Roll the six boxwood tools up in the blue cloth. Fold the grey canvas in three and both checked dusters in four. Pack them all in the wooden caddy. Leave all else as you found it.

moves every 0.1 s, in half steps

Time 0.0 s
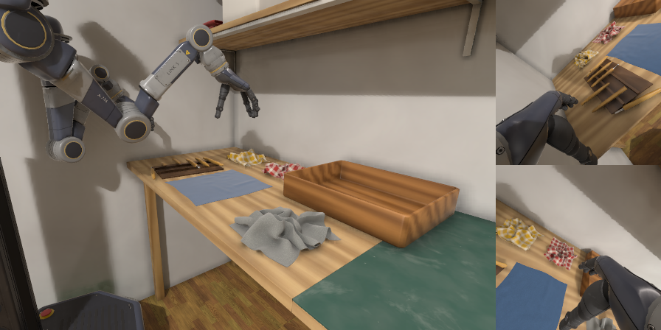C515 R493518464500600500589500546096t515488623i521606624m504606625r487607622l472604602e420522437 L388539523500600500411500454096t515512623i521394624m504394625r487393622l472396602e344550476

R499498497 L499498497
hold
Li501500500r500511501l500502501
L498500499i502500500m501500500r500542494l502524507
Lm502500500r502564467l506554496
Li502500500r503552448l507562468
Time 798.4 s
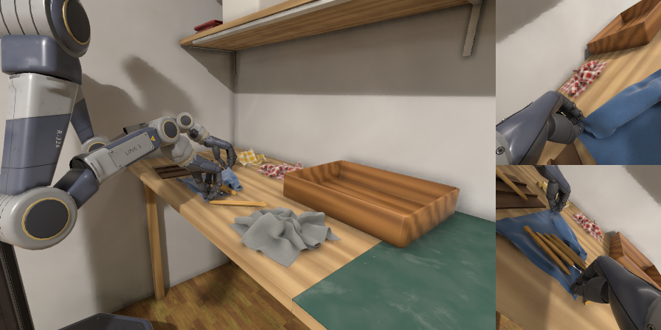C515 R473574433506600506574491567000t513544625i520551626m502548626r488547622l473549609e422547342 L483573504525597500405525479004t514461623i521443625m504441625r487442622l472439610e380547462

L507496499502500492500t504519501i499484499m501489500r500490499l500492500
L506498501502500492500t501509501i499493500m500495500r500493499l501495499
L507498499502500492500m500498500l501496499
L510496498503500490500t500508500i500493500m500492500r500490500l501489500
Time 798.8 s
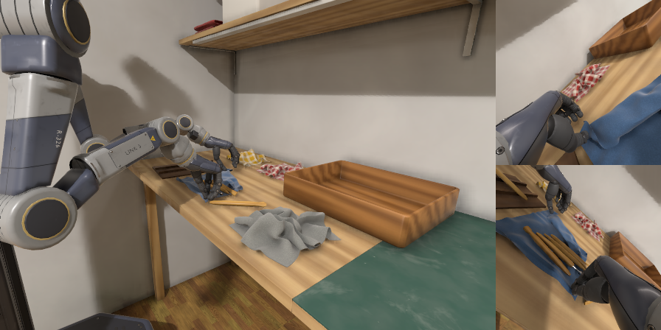C515 R473574433506600506574491567000t513544625i520551626m502548626r488547622l473549609e422547342 L485573504531595501407531480027t515475625i521432625m504433625r487433621l473431609e380547462

L513496495503498490500l500490500
L514496494503496490500m500493500
L516496494503496490500i500497500
L514496494503498490500
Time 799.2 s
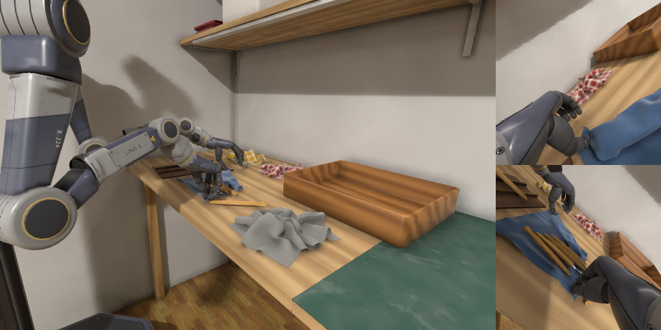C515 R473574433506600506574491567000t513544625i520551626m502548626r488547622l473549609e422547342 L489572503538592504410538478042t515482624i521425625m504425625r487424621l472422609e379548461

L512496495502498492500
hold
hold
hold
L500500500498498508500
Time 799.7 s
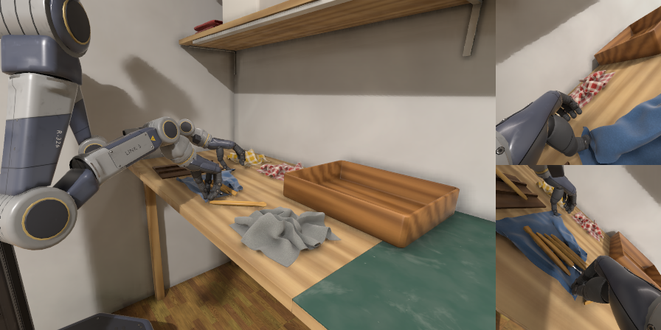C515 R473574433506600506574491567000t513544625i520551626m502548626r488547622l473549609e422547342 L490572503540591505411540478042t515482624i521425625m504425625r487424621l472422609e379548460

L502502501497496516500
L506502501496494522500
L506504501496494527500
L504504500496494531500
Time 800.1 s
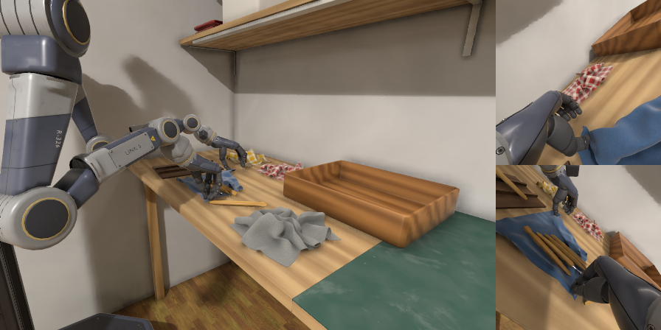C515 R473574433506600506574491567000t513544625i520551626m502548626r488547622l473549609e422547342 L491573503525597503407525473042t515482624i521425625m504425625r487424621l472422609e385545463

L504504502496494531500
L505504503495494529500
L504504502493496528500
L504504502496496522500
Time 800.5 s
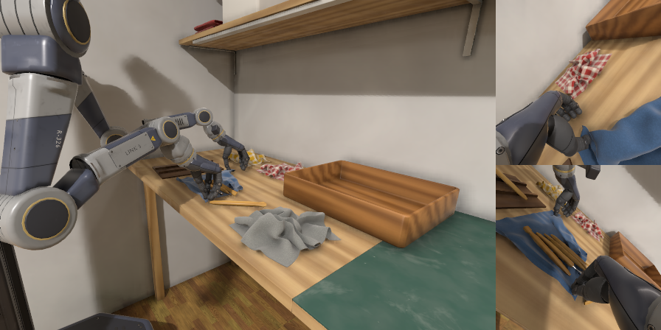C515 R473574433506600506574491567000t513544625i520551626m502548626r488547622l473549609e422547342 L491574504502600499405502469042t515482624i521425625m504425625r487424621l472422609e395540467

L502502501497496516500
hold
L499498497499500502500
hold
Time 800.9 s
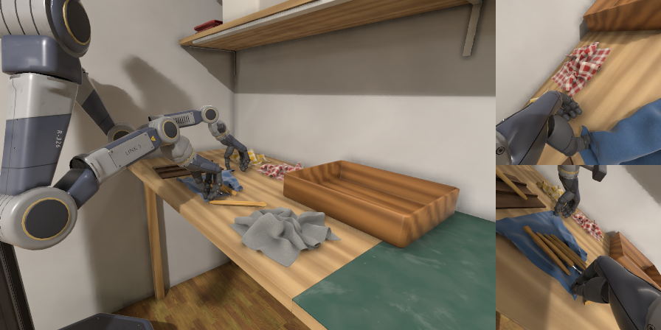C515 R473574433506600506574491567000t513544625i520551626m502548626r488547622l473549609e422547342 L491575504495600498406494467042t515482624i521425625m504425625r487424621l472422609e399538469

hold
L496498498t500496500i500503500m500504500r500504500l500504500
L494500499499500502500t500495500i500504500m500505500r500505500l500505500
L492500498m500505500l500505500
L493498497t500496500i500504500m500505500r500505500l500505500
